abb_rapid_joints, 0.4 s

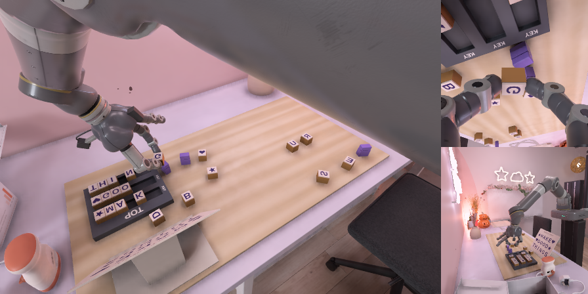R joints -27 63 -18 64 -30 79 28, 712 93 97, -6 -43 -90, 88 -46 16, 24, tips 0 -26 176, 30 107 170, 0 22 178, -30 115 165. Torso joints 764. Base. Camera 244 214 510, 61 -44 -66, -62 -78 -5
MoveAbsJ [-27.0,62.8,-17.9,63.6,-30.3,78.6,28.3], vmax, fine, tool0;
g_MoveTo 24.3;
Set_thumb [0.0,-25.9,175.6];
Set_index [30.3,107.5,169.6];
Set_middle [0.0,21.6,178.2];
Set_ring [-30.3,115.3,165.0];
Set_torso [764.5];
Set_base [0.0,0.0,0.0];

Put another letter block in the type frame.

MoveAbsJ [-28.9,65.1,-14.7,61.5,-33.7,68.1,18.9], vmax, fine, tool0;
g_MoveTo 9.3;
Set_thumb [0.0,-22.6,174.8];
Set_index [30.3,107.4,169.7];
Set_middle [0.0,17.2,176.5];
Set_ring [-30.3,115.2,165.3];
Set_base [0.1,0.0,0.0];
